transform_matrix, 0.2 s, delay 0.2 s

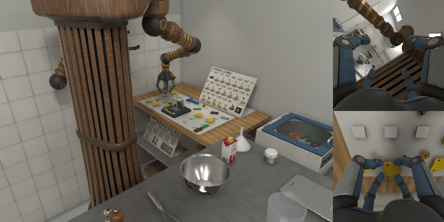R 681 73 922, 0 0 -100, -42 91 0, 52, tips 0 -33 178, 35 0 178, 2 39 178, -30 0 177. L 258 94 1388, -25 -92 30, 38 19 90, 138, tips 0 79 179, 78 0 179, 0 -79 179, -78 0 179. Base. Camera -1034 -995 1714, 76 48 -44, 52 -85 -2
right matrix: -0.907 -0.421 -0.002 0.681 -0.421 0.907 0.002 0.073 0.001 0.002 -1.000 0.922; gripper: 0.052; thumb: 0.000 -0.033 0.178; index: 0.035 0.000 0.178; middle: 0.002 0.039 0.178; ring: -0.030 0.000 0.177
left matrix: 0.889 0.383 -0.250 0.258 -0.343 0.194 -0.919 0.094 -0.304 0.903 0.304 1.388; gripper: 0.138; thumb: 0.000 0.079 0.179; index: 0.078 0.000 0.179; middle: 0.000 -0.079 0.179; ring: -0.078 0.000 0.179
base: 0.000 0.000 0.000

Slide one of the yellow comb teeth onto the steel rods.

right matrix: -0.911 -0.413 -0.006 0.653 -0.413 0.911 0.005 0.046 0.004 0.007 -1.000 0.968; gripper: 0.037; thumb: 0.001 -0.028 0.175; index: 0.015 0.002 0.169; middle: 0.002 0.019 0.169; ring: -0.023 0.007 0.174
left matrix: 0.889 0.383 -0.250 0.258 -0.342 0.193 -0.919 0.094 -0.304 0.903 0.303 1.388; index: 0.079 0.000 0.179; ring: -0.079 0.000 0.179
